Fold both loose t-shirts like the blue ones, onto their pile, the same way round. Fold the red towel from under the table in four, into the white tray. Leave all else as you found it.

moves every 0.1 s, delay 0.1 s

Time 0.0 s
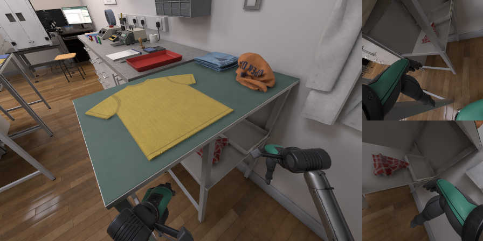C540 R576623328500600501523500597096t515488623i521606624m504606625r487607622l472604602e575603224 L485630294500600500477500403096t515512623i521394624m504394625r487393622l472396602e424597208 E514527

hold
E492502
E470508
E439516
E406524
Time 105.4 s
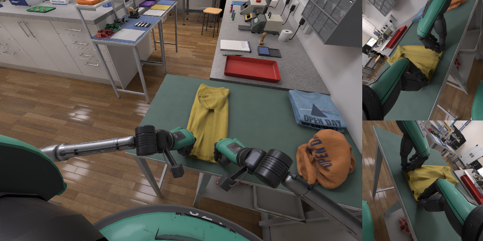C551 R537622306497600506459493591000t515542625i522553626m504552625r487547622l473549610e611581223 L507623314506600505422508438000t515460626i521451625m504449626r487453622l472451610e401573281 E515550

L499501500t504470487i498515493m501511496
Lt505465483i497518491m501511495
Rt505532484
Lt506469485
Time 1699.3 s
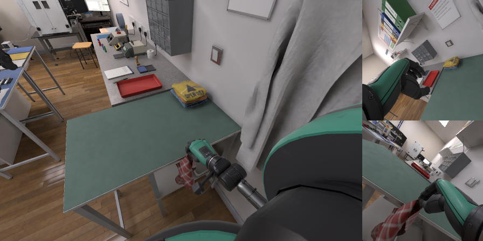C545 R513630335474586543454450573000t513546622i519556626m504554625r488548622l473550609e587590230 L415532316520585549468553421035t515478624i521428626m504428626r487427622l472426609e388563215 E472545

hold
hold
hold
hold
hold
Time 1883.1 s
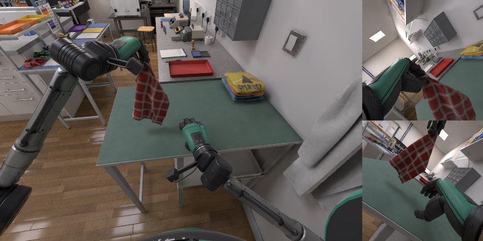C546 R508607335484581557477441578049t515515624i521579625m504579625r487580621l473581610e592597242 L473553365517582555476557422000t517453621i522442626m504447624r487449622l473448609e412578269 E492545

R499500500e486507485
Re476510473
Re471509470 L500499499
R500500499500500500500e470507471
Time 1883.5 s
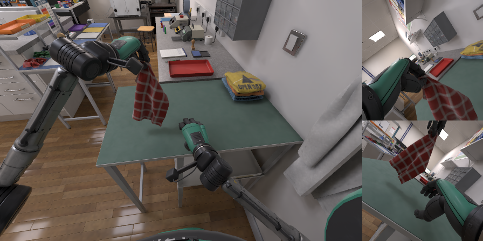C546 R508607335484581556477441578049t515515624i521579625m504579625r487580621l473581610e586600236 L473553365517582555476557422000t517453621i522442626m504447624r487449622l473448609e412578269 E492545

R500500500e468505472
Re467503474
Re477501482
hold
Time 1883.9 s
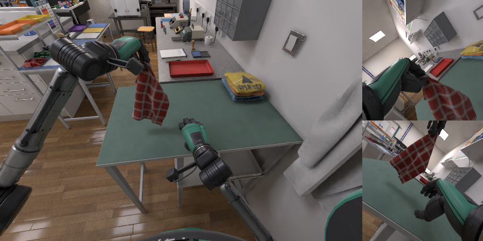C546 R508608335484581556477441578049t515515624i521579625m504579625r487580621l473581610e571602223 L473553365517582555476557422000t517453621i522442626m504447624r487449622l473448609e412578269 E492545

hold
hold
hold
hold
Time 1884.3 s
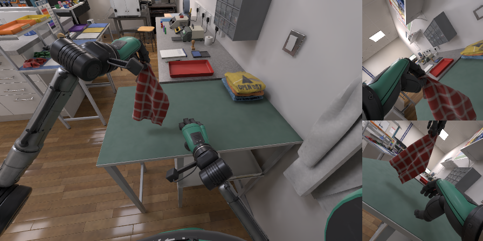C546 R508608335484581556477441578049t515515624i521579625m504579625r487580621l473581610e571602222 L473554365517582555476557422000t517453621i522442626m504447624r487449622l473448609e412578269 E492545

hold
hold
hold
hold
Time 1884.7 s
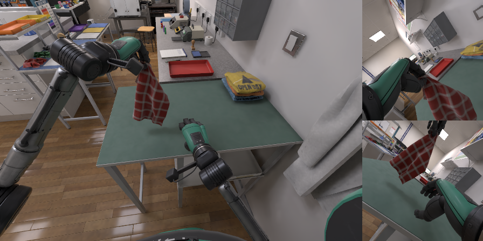C546 R508608335484581557477441578049t515515624i521579625m504579625r487580621l473581610e571602222 L473554365517582555476557422000t517453621i522442626m504447624r487449622l473448609e412578269 E492545

hold
hold
hold
hold
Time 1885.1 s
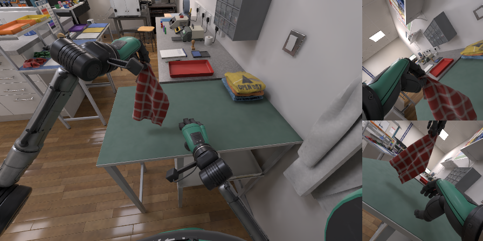C546 R508608335484581556477441578049t515515624i521579625m504579625r487580621l473581610e571602222 L473554365517582555476557422000t517453621i522442626m504447624r487449622l473448609e412578269 E492545

hold
hold
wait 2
R504496508496497505500t500498500i500502500m500502500r500502500l500502500
R507492517492494510500t500497500i500503500m500503500r500503500l500504500
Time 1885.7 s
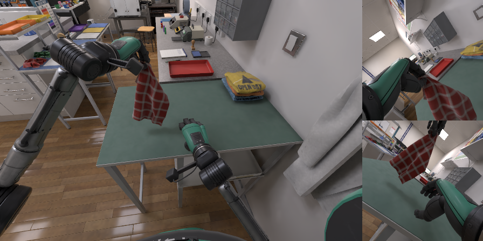C546 R508608336483581556477442578049t515514624i521579625m504579625r487580621l473581610e571602223 L473553365517582555476557422000t517453621i522442626m504447624r487449622l473448609e412578269 E492545

R509489521490492512500i500503500
R509489521490492512500
R508489520490492512500
R507489519490492512500
